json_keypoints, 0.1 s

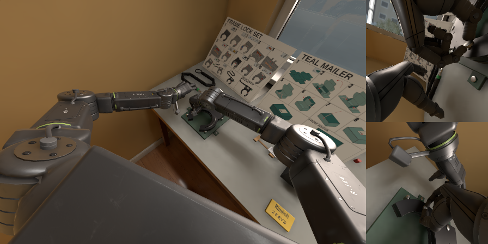R 534 146 817, 7 -5 -100, 57 82 0, 2, tips 15 28 91, 16 46 91, 6 37 54, -8 35 48, -18 34 44. L 613 223 836, 61 15 -78, -70 57 -43, 81, tips 13 11 103, 20 -89 104, 6 -90 106, -9 -33 55, -18 -33 50. Base. Camera 118 30 1368, 49 22 -84, 40 -91 0
{"right": {"points": [525.3, 151.7, 936.3, 527.6, 137.4, 816.7, 539.8, 155.1, 816.8], "thumb": [14.6, 27.8, 90.7], "index": [15.7, 46.4, 91.3], "middle": [5.6, 37.4, 54.4], "ring": [-8.2, 34.9, 48.5], "little": [-18.0, 33.9, 44.1]}, "left": {"points": [540.3, 204.8, 929.9, 577.8, 251.4, 814.4, 648.1, 194.1, 857.9], "thumb": [13.1, 10.9, 102.9], "index": [19.9, -89.3, 104.1], "middle": [5.7, -90.0, 105.5], "ring": [-8.7, -33.4, 55.4], "little": [-18.0, -32.7, 49.7]}, "base": [0.0, 0.0, 0.000]}

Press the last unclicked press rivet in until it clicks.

{"right": {"points": [532.4, 162.6, 937.9, 529.0, 139.3, 819.8, 540.3, 155.7, 818.0], "thumb": [15.4, 32.4, 88.7], "index": [16.3, 43.0, 89.0], "middle": [5.6, 37.5, 54.5], "ring": [-8.2, 35.0, 48.2], "little": [-17.8, 34.0, 44.1]}, "left": {"points": [540.2, 205.0, 929.9, 577.8, 251.5, 814.4, 648.1, 194.2, 858.0], "thumb": [12.2, 11.1, 102.8], "index": [19.9, -89.5, 104.1], "middle": [5.6, -89.8, 104.7], "ring": [-8.8, -33.3, 55.3], "little": [-17.7, -32.7, 49.7]}, "base": [0.0, 0.1, 0.000]}
